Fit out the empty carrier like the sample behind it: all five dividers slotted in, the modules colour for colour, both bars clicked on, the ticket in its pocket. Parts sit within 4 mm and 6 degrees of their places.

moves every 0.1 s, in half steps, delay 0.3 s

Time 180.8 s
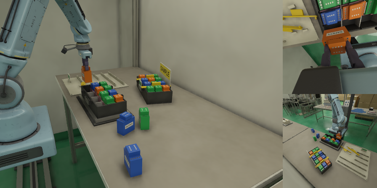C522 R426570506499600500549501413035e418471439

hold
R500500500
hold
hold
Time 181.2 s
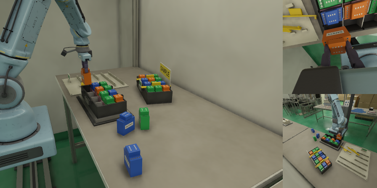C522 R425572505499600500549501413035e419472440

R501512501e514508506
R501526504
R503532503
R500534500
R500536500
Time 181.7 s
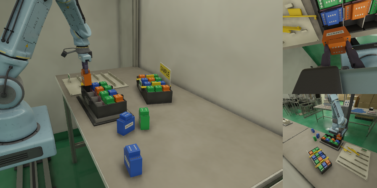C522 R426575506499600500549501413035e421473441

R499542501
R500548500
R499548499
R500540500
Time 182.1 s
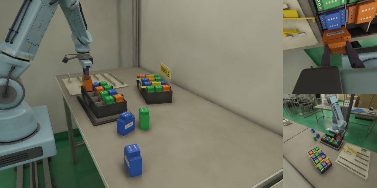C522 R426583506499600500549501413035e425476446

R500530500
R500518500
R500508500
hold
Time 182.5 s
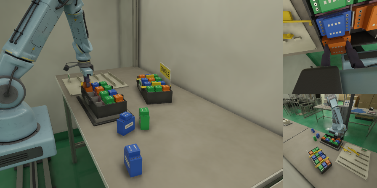C522 R426592506499600500548501413035e427480451

hold
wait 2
R500500500500500500510
R500500500500500500507
hold
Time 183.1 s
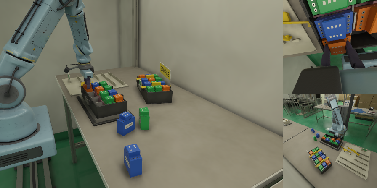C522 R426594506499600500549501413035e428481452

hold
hold
hold
R499484501
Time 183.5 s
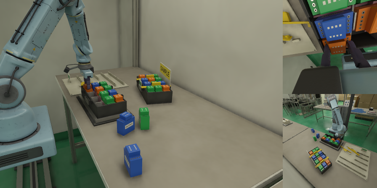C522 R426594506499600500549501413042e428481452

R500466500
R507452496
R520450489500500500506
R544466473499502499500
R564488459e521496459
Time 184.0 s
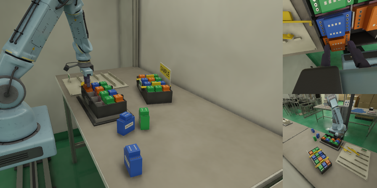C522 R426589506499600500549501413042e426478448

R581500451500502500500e533502456
R591502444
R591500438500502500500
R586500434
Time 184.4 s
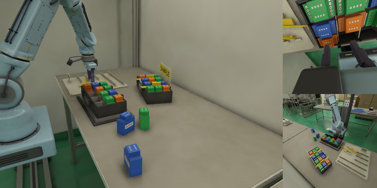C522 R437583499500600500548500412048e429476439

R584500428500504500500
R578500425
R577500418
R572500414499502499500
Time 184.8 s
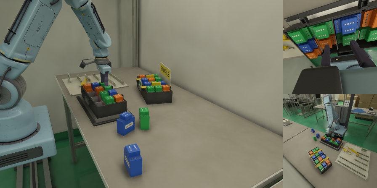C522 R457583486499600500546501411048e434476429

R562500412499504499500e514504446
R560500410
R555500405500502500500
R550500403500502500500
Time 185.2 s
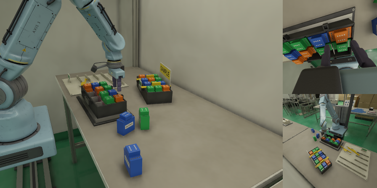C522 R473583468500600500545500411048e438477417

R543500398500502500500
R538500394500504500500
R533500394
R527500394499502499500
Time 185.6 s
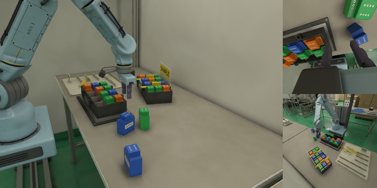C522 R485583447499600500543501410048e439477406

R520500393499502499500e490502445
R514500390500504500500
R509500393
R503500393499502501500
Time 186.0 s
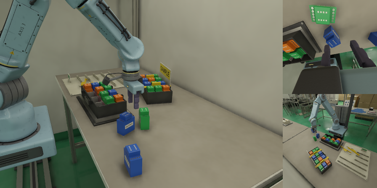C522 R492583423500600500541500409048e437477394

R496500391
R493500391499502499500
R495502404499504499500
R496508419e489512458
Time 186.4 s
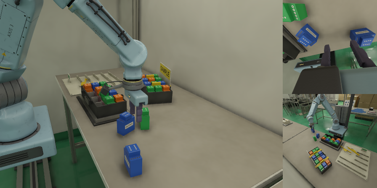C522 R494583399499600500540500408048e433478383

R497520449e500516466
R499528476e510514482
R500522494e511508494
R500510497
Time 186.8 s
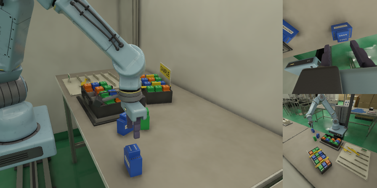C522 R493584379500600500538500407048e431480374

R500504500
hold
hold
hold
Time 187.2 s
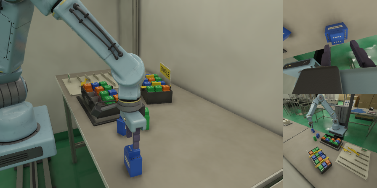C522 R493588377500600500538500407048e433482373

hold
R503518500501502501500
R504536499
R504542499
R501536496
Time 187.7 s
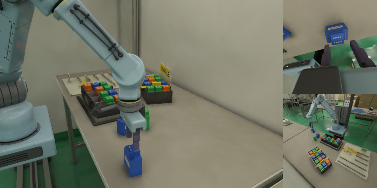C522 R493589377499600500537500407048e434482373

R500522497
hold
R500500500
R501500499500500500479
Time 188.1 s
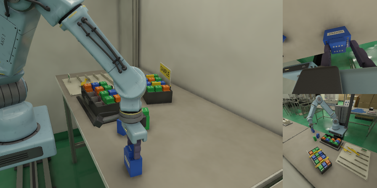C522 R494597377499600500537501407048e438486371

hold
hold
hold
hold
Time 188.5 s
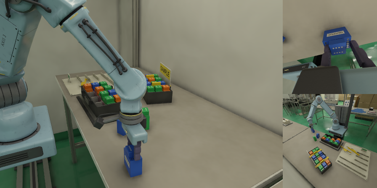C522 R494597377499600500537501407039e438486371

hold
hold
hold
R499480501
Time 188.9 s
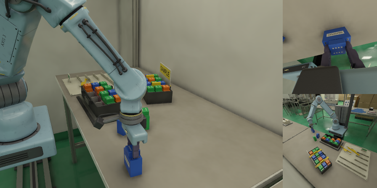C522 R494597377499600500537501407035e438486371

R499456501
R500430500
R501412501
R499400510
R499402524e453464530
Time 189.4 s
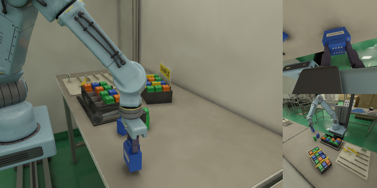C522 R494588377499600500537500407035e434482373

R497426557
R494460588500498500500
R494484605500496500500
R493494609
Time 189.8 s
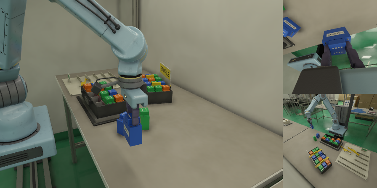C522 R493569383499600500537500407035e424474380

R490498609500498500500
R486500607500496500500
R481500606e507496533
R477500607500496500500
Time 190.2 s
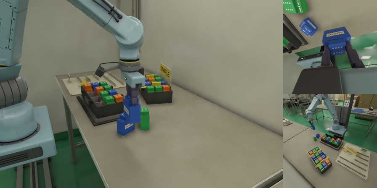C522 R491566407499600500539500408035e424471391

R469500607500496500500
R462498606500496500500
R456498600
R452500599501498501500
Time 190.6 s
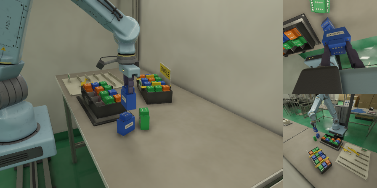C522 R486566431499600500542500409035e425470400

R446500596503496500500
R439500592501496499500e491496534
R435498588500496500500
R431498583
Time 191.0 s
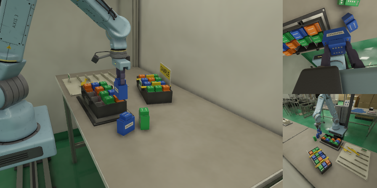C522 R475567453499600500544501410035e424469409

R423498582500496500500
R419500575500496500500
R418500571
R415500568501498501500
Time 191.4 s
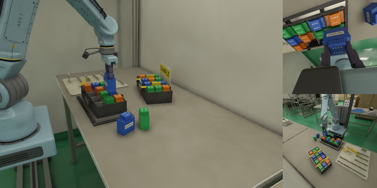C522 R459566471499600500546500411035e421468417

R424502559500496500500
R436506549e503504525
R460518531e514508520
R483528514501498501500
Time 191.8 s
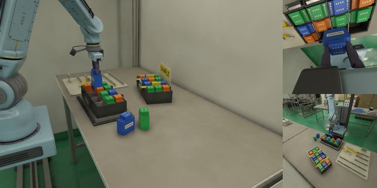C522 R441567486499600500548500412035e417467424

R493522504
R499510501500500500500
hold
R501502499
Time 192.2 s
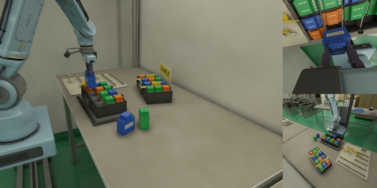C522 R435571490499600500549501413035e420469428

hold
R500500500
hold
hold
